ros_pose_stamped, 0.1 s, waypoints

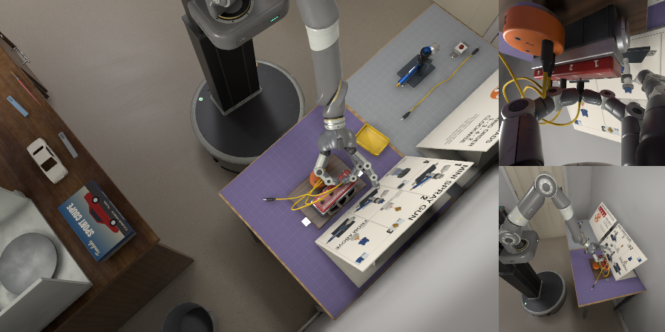R 705 -46 118, 75 -38 -55, 45 89 0, 3, tips 0 -17 159, 30 95 176, 0 10 161, -30 95 176. Base. Camera 903 -377 1388, -30 10 -95, 56 82 -9
pose: {position: {x: 0.7053, y: -0.0455, z: 0.1177}, orientation: {x: 0.205, y: 0.856, z: -0.109, w: 0.462}}
gripper: {position: 0.0034}
thumb: {thumb_x: 0.0000, thumb_y: -0.0167, thumb_z: 0.1589}
index: {index_x: 0.0303, index_y: 0.0945, index_z: 0.1759}
middle: {middle_x: 0.0000, middle_y: 0.0100, middle_z: 0.1614}
ring: {ring_x: -0.0303, ring_y: 0.0946, ring_z: 0.1760}
base: {forward: 0.0000, left: 0.0000, turn_left: 0.000}

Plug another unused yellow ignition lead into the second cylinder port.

pose: {position: {x: 0.7045, y: -0.0452, z: 0.1145}, orientation: {x: 0.207, y: 0.856, z: -0.109, w: 0.460}}
gripper: {position: 0.0000}
thumb: {thumb_x: 0.0000, thumb_y: 0.0003, thumb_z: 0.1479}
index: {index_x: 0.0303, index_y: 0.0947, index_z: 0.1757}
middle: {middle_x: 0.0000, middle_y: -0.0170, middle_z: 0.1424}
ring: {ring_x: -0.0303, ring_y: 0.0948, ring_z: 0.1759}
